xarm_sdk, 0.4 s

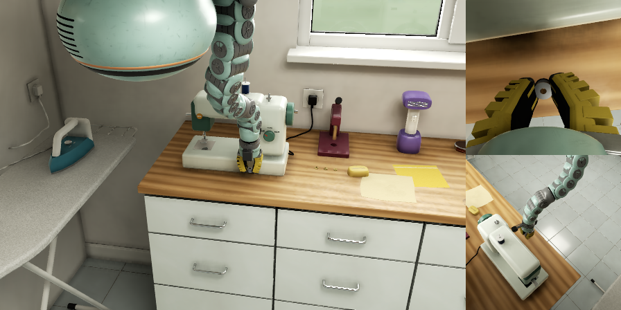R 433 184 63, 10 12 -99, 72 -70 -1, 15. Camera -423 -1009 866, 49 74 -46, 83 -55 -1
arm.set_servo_cartesian([433.1, 184.0, 63.2, -179.6, -9.0, 45.6])
arm.set_gripper_position(150)

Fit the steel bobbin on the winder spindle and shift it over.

arm.set_servo_cartesian([444.2, 186.2, 154.5, -179.6, -8.9, 45.1])
arm.set_gripper_position(112)
